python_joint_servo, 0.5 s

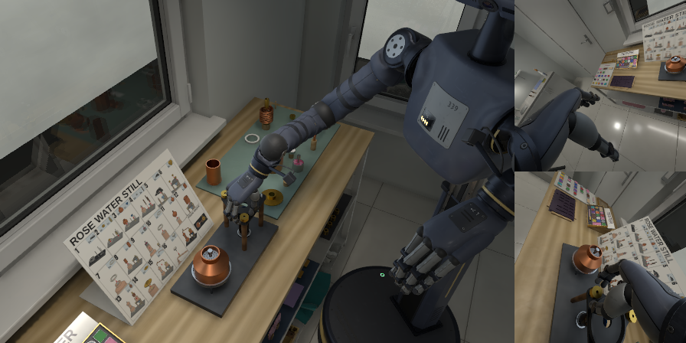R joints 27 27 -37 101 22 -72 25, 559 -147 172, -1 -2 -100, 97 24 -1, 34, tips 15 22 125, 24 71 126, 6 71 125, -10 40 66, -22 39 59. L joints 49 79 -10 128 83 -99 40, 410 350 521, 0 0 -100, -100 0 0, 96, tips 15 12 123, 21 -106 124, 4 -106 125, -13 -107 122, -28 -104 102. Torso joints 801. Base. Camera 810 645 1077, -26 -70 -66, -94 33 2
right.servo_j([0.469, 0.472, -0.642, 1.757, 0.388, -1.264, 0.437])
right.gripper.move(0.034)
right.move_thumb(0.015, 0.022, 0.125)
right.move_index(0.024, 0.071, 0.126)
right.move_middle(0.006, 0.071, 0.125)
right.move_ring(-0.010, 0.040, 0.066)
right.move_little(-0.022, 0.039, 0.059)
left.servo_j([0.860, 1.370, -0.176, 2.238, 1.444, -1.726, 0.701])
left.gripper.move(0.096)
left.move_thumb(0.015, 0.012, 0.123)
left.move_index(0.021, -0.106, 0.124)
left.move_middle(0.004, -0.106, 0.125)
left.move_ring(-0.013, -0.107, 0.122)
left.move_little(-0.028, -0.104, 0.102)
torso.move(0.801)
base.move(0.000, 0.000, 0.000)

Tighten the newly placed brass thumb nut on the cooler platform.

right.servo_j([0.461, 0.482, -0.635, 1.756, 0.411, -1.236, 0.420])
right.gripper.move(0.031)
right.move_thumb(0.015, 0.025, 0.125)
right.move_index(0.024, 0.068, 0.126)
right.move_middle(0.006, 0.069, 0.125)
right.move_little(-0.021, 0.039, 0.059)
